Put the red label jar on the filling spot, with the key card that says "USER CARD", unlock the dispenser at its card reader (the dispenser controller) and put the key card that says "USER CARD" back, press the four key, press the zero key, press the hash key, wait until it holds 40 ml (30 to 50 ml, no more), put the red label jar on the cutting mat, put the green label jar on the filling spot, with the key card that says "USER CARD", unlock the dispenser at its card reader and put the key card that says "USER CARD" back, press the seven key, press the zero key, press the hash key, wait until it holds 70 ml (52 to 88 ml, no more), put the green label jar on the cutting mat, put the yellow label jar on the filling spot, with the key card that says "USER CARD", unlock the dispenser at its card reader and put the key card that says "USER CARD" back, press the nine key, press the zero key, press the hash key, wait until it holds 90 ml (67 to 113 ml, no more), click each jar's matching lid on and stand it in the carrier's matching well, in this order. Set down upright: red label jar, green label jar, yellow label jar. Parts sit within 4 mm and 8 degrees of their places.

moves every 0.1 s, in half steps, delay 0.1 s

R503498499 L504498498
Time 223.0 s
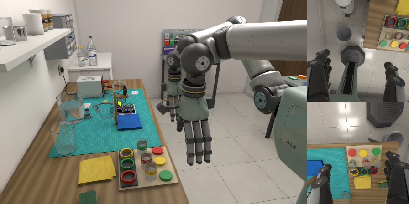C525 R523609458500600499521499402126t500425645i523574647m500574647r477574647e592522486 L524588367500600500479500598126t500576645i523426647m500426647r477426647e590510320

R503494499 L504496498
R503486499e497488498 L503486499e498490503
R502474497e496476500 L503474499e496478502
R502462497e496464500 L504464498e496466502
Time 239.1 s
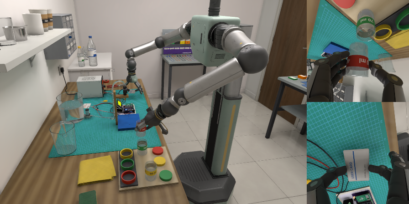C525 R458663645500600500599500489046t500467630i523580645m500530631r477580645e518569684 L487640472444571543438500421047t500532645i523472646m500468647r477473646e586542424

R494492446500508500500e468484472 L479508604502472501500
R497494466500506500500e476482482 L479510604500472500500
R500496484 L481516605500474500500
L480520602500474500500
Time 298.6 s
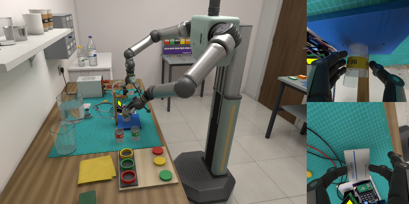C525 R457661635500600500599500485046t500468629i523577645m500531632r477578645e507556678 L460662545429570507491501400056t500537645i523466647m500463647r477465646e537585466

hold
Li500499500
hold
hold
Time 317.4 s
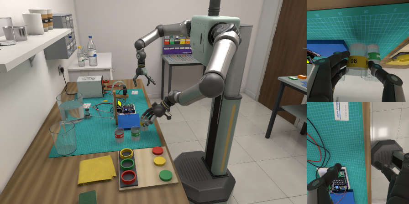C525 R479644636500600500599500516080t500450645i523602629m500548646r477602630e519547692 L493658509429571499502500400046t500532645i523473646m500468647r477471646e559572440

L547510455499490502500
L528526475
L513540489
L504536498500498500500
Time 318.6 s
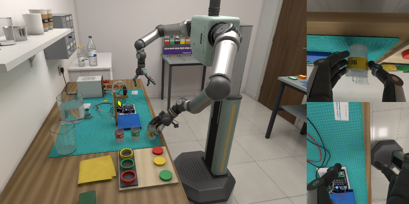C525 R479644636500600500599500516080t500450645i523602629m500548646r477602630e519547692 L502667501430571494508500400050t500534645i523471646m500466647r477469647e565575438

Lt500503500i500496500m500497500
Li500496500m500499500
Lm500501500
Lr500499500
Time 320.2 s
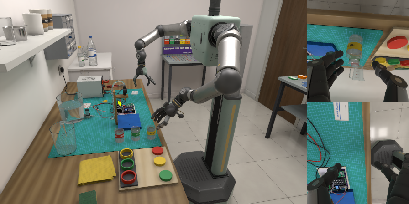C525 R479644636500600500599500516080t500450645i523602629m500548646r477602630e519547692 L508652498435576492515503401069t500544645i523457646m500457647r477457647e571566432

L503498471507486483500
L504498472507486483500
L504500472507486483500
L503502471509484480500e470482504
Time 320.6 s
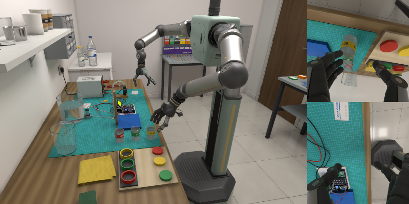C525 R479644636500600500599500516080t500450645i523602629m500548646r477602630e519547692 L508652492446584491527506404071t500545645i523456646m500456646r477457647e575558429

L500500463510480475500
L502498457512476472500
L502500457512474472500
L501500459512476472500
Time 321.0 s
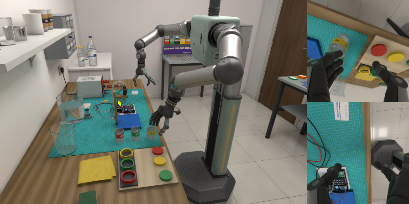C525 R479644636500600500599500516080t500450645i523602629m500548646r477602630e519547692 L508652484461592490541508409071t500545645i523456646m500456646r477457647e570555429

L501498459513476470500
L501502459512476472500
L500512456512476472500
L500526456511478474500
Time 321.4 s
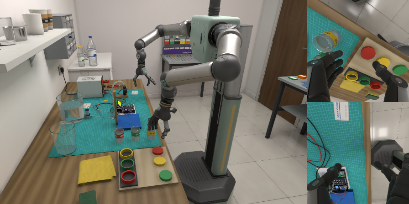C525 R479644636500600500599500516080t500450645i523602629m500548646r477602630e519547692 L509653475482598494558506419071t500545645i523456646m500456646r477457647e567552429

L500538456510480475500
L500540463508484482500
L502532473506490490500
L502518485503496495500
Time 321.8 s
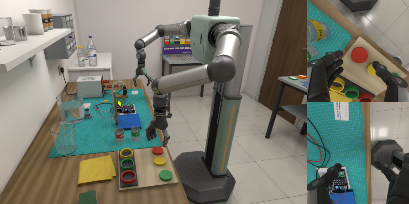C525 R479644636500600500599500516080t500450645i523602629m500548646r477602630e519547692 L509661467498600500569501428071t500545645i523456646m500456646r477457647e564554431

hold
hold
hold
hold
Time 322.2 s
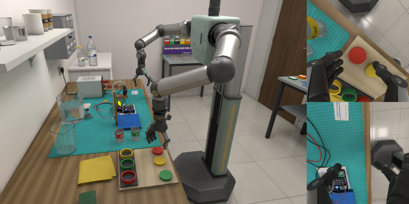C525 R479644636500600500599500516080t500450645i523602629m500548646r477602630e519547692 L509662465500600500570500429071t500545645i523456646m500456646r477457647e564555431

hold
hold
L501500503
hold
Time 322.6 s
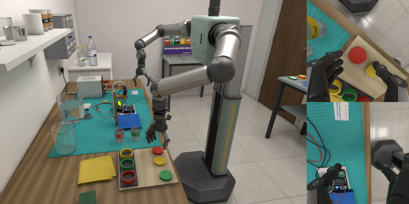C525 R479644636500600500599500516080t500450645i523602629m500548646r477602630e519547692 L509662465500600500570500429071t500545645i523456646m500456646r477457647e564555431

hold
hold
L502508501
L502520501500498500500
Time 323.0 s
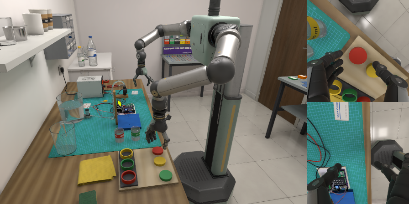C525 R479644636500600500599500516080t500450645i523602629m500548646r477602630e519547692 L509663466500600500570500429071t500545645i523456646m500456646r477457647e563555431

L502532501
L502538501t500498500i500502500m500502500r500502500e485514510
L500534500t500495500i500506500m500505500r500505500
L500524500t500491500i500509500m500509500r500509500
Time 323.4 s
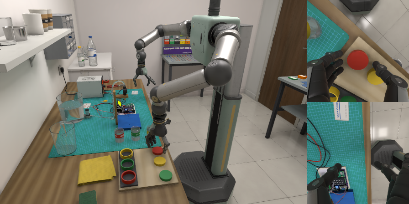C525 R479644636500600500599500516080t500450645i523602629m500548646r477602630e519547692 L509670466500600500571500429070t500545645i523457646m500457646r477457647e561557432

L503512499t500489500i500511500m500511500r500511500
Lt500488500i500511500m500512500r500512500
Lt500495500i500502500m500502500r500502500
Lt500483496i500506499m500509498r500506499
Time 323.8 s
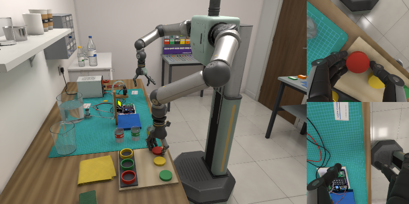C525 R479644636500600500599500516080t500450645i523602629m500548646r477602630e519547692 L509672466500600500571500429054t500536645i523468646m500464647r477469647e561559433

Lt500467488i500514496m500520495r500514496
Lt500456479i500522494m500529492r500522493
Lt500459480i500519495m500532491r500522493
L501488503t500457479i500522494m500536490r500526492
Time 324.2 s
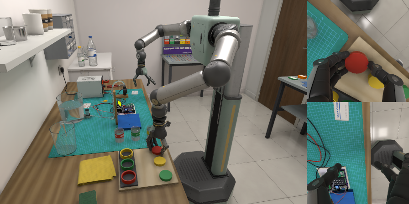C525 R479644636500600500599500516080t500450645i523602629m500548646r477602630e519547692 L509672466500600500571500429051t500531644i523472645m500462647r477470646e561559433

L495476504
L476466514500496500500
L456460523500490500500
L437452533498488499500
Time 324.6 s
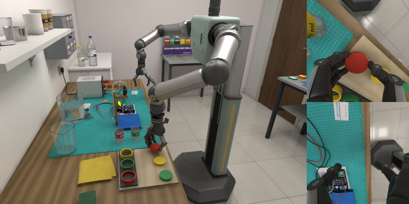C525 R479644636500600500599500516080t500450645i523602629m500548646r477602630e519547692 L503666469500600500573501432051t500531644i523472646m500463647r477470646e557557434

L426448540498486499500
L421446545500486500500
L419450544500484500500e427486546
L417460544500484500500
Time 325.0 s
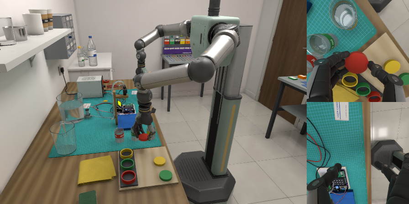C525 R479644636500600500599500516080t500450645i523602629m500548646r477602630e519547692 L486655477500600500580500440051t500531644i523472646m500463647r477470646e544555442

L412470548500484500500
L411484550500484500500
L412492548500482500500
L419498544500484500500
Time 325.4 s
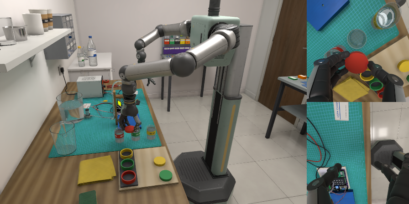C525 R479644636500600500599500516080t500450645i523602629m500548646r477602630e519547692 L466652487500600500587500451051t500531644i523472646m500463647r477470646e528555457

L432496537499488502500
L453496526499492502500
L474498513500494500500
L491500504
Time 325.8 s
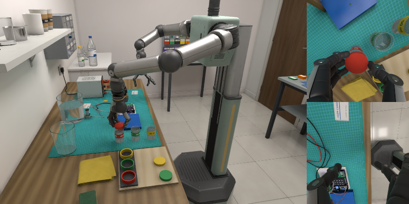C525 R479644636500600500599500516080t500450645i523602629m500548646r477602630e519547693 L455651493501600500590499457051t500531644i523472646m500463647r477470646e520555468

hold
L503498499501500503500
hold
hold
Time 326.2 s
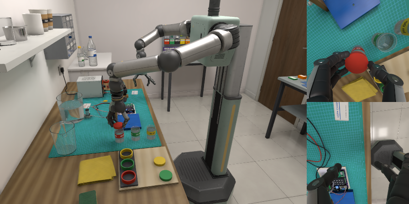C525 R479644636500600500599500516080t500450645i523602629m500548646r477602630e519547693 L454651493500600500590500457051t500531644i523472646m500463647r477470646e519555470

hold
hold
L504500498
L505500496
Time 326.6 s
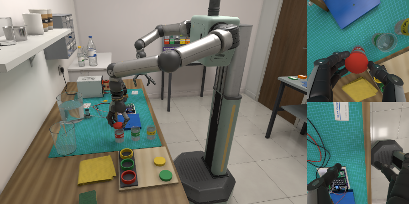C525 R479644636500600500599500516080t500450645i523602629m500548646r477602630e519547693 L454651493500600500590500457051t500531644i523472646m500463647r477470646e519555470

hold
hold
hold
L504506498502500501500
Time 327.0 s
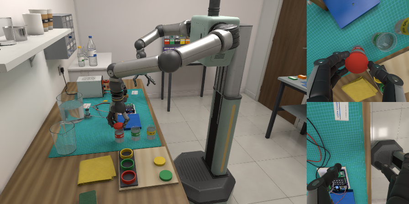C525 R479644636500600500599500516080t500450645i523602629m500548646r477602630e519547693 L454651493500600500590500457051t500531644i523472646m500463647r477470646e519556469

L505514496502500504500
L505520496
L505518499501500503500
L504518500
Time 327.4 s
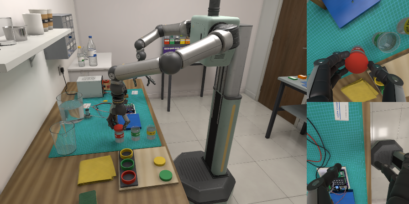C525 R479644636500600500599500516080t500450645i523602629m500548646r477602630e519547693 L455655492498600501590502457051t500531644i523472646m500463647r477470646e520557468

L503516499
L503516499
L503516499
L503516499
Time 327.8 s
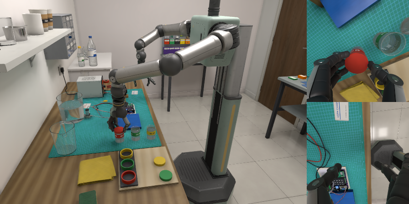C525 R479644636500600500599500516080t500450645i523602629m500548646r477602630e519547693 L455659492498600501590503457051t500531644i523473646m500463647r477470646e521559469

L504522498
L504528498
L503530499t500456478m500532492r500524493
L505530499
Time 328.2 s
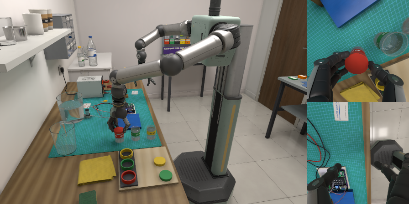C525 R479644636500600500599500516080t500450645i523602629m500548646r477602630e519547692 L455659492497600501590503457051t500532644i523473645m500463646r477471646e521560470

L505528499
L505522499
L505512499
L504496498
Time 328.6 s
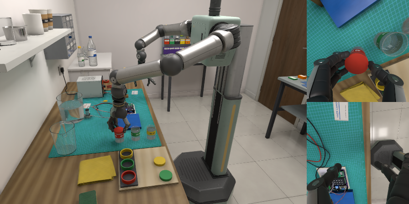C525 R479644636500600500599500516080t500450645i523602629m500548646r477602630e518547692 L455659492497600501590503457051t500531644i523473645m500463647r477471646e521560470

L504480498
L504472500e496480495
L504470500
hold
